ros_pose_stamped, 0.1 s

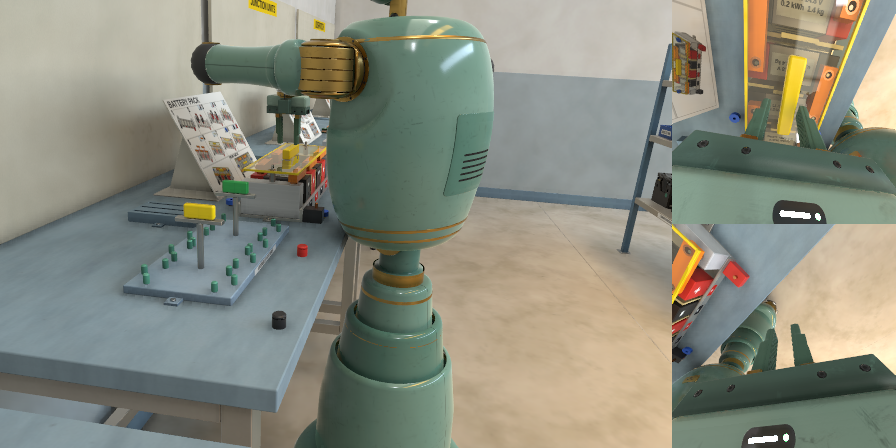R 328 -378 230, -1 0 -100, -1 -100 0, 20. L 413 -36 170, 0 -3 -100, -90 -44 1, 37. Base. Camera -599 1039 397, 58 -76 -30, -78 -62 5
right_pose: {position: {x: 0.3275, y: -0.3777, z: 0.2303}, orientation: {x: -1.000, y: 0.003, z: 0.004, w: 0.000}}
right_gripper: {position: 0.0203}
left_pose: {position: {x: 0.4130, y: -0.0356, z: 0.1699}, orientation: {x: 0.847, y: -0.531, z: 0.010, w: 0.013}}
left_gripper: {position: 0.0366}
base: {forward: 0.0000, left: 0.0000, turn_left: 0.000}

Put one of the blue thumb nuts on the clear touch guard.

right_pose: {position: {x: 0.3276, y: -0.3776, z: 0.2303}, orientation: {x: -1.000, y: 0.002, z: 0.004, w: 0.000}}
left_pose: {position: {x: 0.4305, y: -0.0089, z: 0.1744}, orientation: {x: 0.779, y: -0.627, z: 0.008, w: 0.014}}
base: {forward: -0.0001, left: 0.0001, turn_left: 0.000}
